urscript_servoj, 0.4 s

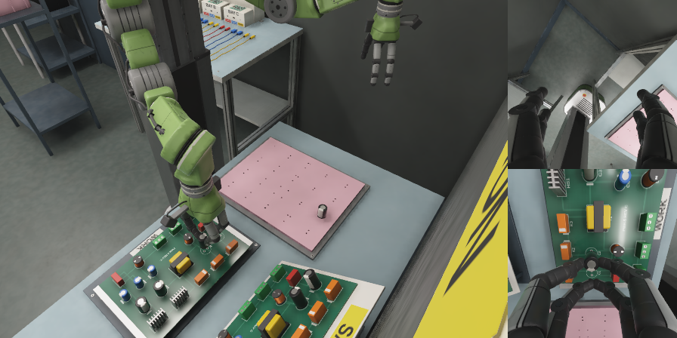R joints 22 -10 44 72 130 135 -75, 450 -345 57, 0 0 -100, -100 -6 0, 15, tips 18 -16 145, 18 15 146, -18 6 145, -18 -3 145. L joints 14 -16 76 58 105 165 -139, 472 294 192, 0 0 -100, 64 -77 0, 126, tips 18 74 147, 18 -74 147, -18 -74 147, -18 74 147. Torso joints 825. Base. Camera 829 -576 682, -49 50 -71, 73 68 -3
servoj([0.3816, -0.1780, 0.7716, 1.2554, 2.2676, 2.3501, -1.3154]) # right
rq_move(225) # right
set_thumb([0.018, -0.016, 0.145]) # right
set_index([0.018, 0.015, 0.146]) # right
set_middle([-0.018, 0.006, 0.145]) # right
set_ring([-0.018, -0.003, 0.145]) # right
servoj([0.2442, -0.2846, 1.3313, 1.0192, 1.8357, 2.8747, -2.4242]) # left
rq_move(0) # left
set_thumb([0.018, 0.074, 0.147]) # left
set_index([0.018, -0.074, 0.147]) # left
set_middle([-0.018, -0.074, 0.147]) # left
set_ring([-0.018, 0.074, 0.147]) # left
set_torso([0.825])
set_base([0.000, 0.000, 0.0000])

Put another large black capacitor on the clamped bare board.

servoj([0.3807, -0.1702, 0.7387, 1.2592, 2.2920, 2.3075, -1.2846]) # right
rq_move(255) # right
set_thumb([0.018, 0.015, 0.127]) # right
set_index([0.018, -0.029, 0.113]) # right
set_middle([-0.018, -0.036, 0.110]) # right
set_ring([-0.018, 0.040, 0.109]) # right
servoj([0.2438, -0.2870, 1.3330, 1.0204, 1.8349, 2.8748, -2.4244]) # left
set_base([0.000, 0.000, -0.0002])
